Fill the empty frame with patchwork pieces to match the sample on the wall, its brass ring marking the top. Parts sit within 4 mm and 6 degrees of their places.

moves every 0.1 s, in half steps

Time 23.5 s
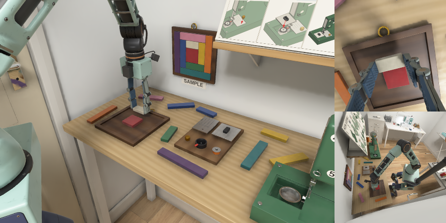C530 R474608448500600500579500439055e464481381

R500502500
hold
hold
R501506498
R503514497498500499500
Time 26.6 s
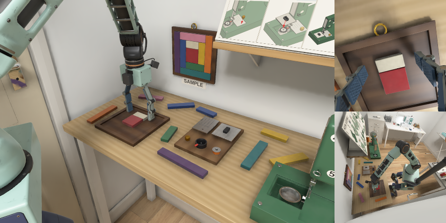C530 R473614446500600499579499439098e464483383

R500468500
R500458500500502500500e498480480
R502456496500506500500
R505462493498514499500
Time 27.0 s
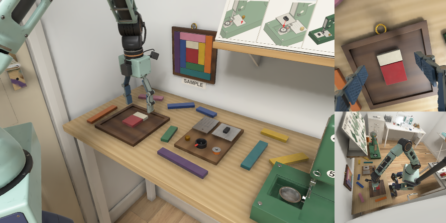C530 R474604445501600500577499436098e463479379

R509466489498524499500
R511464483498532499500
R514462477498536499500
R515462480498536499500
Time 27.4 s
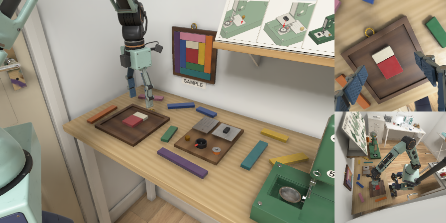C530 R476596441501600498559498419098e460474375

R515466480496536498500
R514468477496538498500
R513468479498538499500
R514468477498538499500
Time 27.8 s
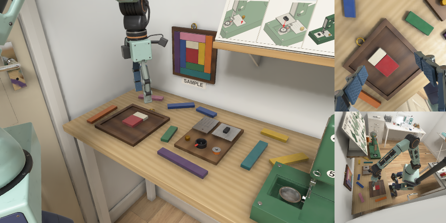C530 R479589437501600496534496406098e456469372

R513468479497536497500
R515468480497536497500
R515470480499536497500
R516470476499538497500
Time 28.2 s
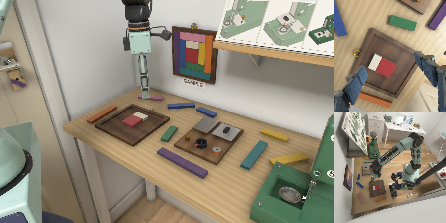C530 R482582432503600495506495400098e452465368

R515470474499538497500
R518472473501538498500
R520474472503536497500
R523476466503536497500
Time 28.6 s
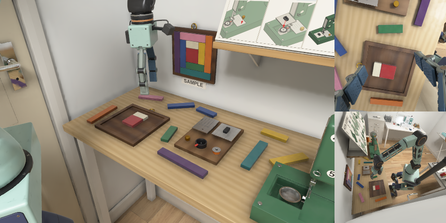C530 R486576426503600496477496403098e448462364

R524476462506536496500
R527478461508536497500
R526480459510536497500
R529482456512536498500
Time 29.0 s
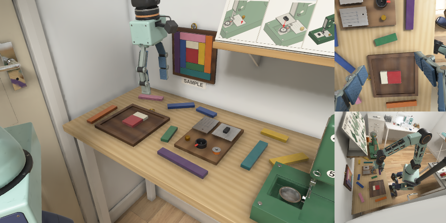C530 R492572417505600501451504413098e444458356

R532484453515534500500
R537488448517534501500
R536492444517532501500
R539492442520530499500
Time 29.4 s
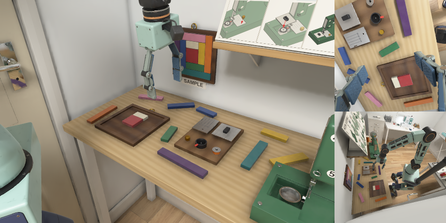C530 R499569405507599513431514429098e439454347

R540494439523530501500
R541498437524528504500
R544504436526524504500
R545506432529524503500
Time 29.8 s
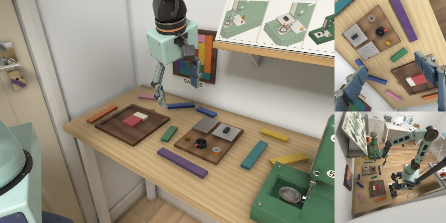C530 R508569392509595531418525449098e437453340

R546508430528522505500
R549510434528522505500
R553514440528524505500
R553514446527524507500
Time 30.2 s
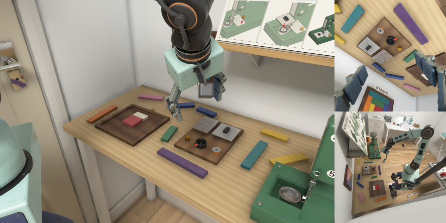C530 R519572378512586550409530470098e443454335

R557518452527524509500
R561522462527524509500
R565526473524526510500e569532468
R570530483521528511500
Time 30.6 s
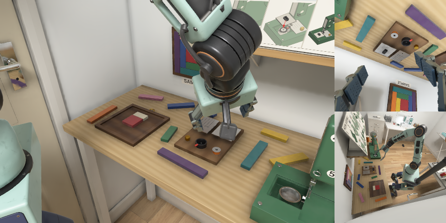C530 R531576371516577561404527491098e457460329

R574534498520532510500
R578540515517532511500
R578544530514532512500
R579546545511534511500
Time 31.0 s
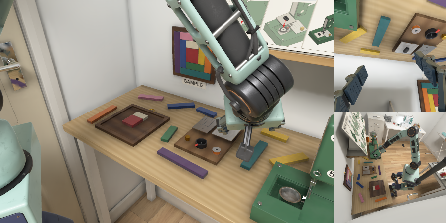C530 R550586374525570567403516520098e473469326

R578548558507534509500
R575548565506532507500
R572548571504532506500
R571546570504530506500
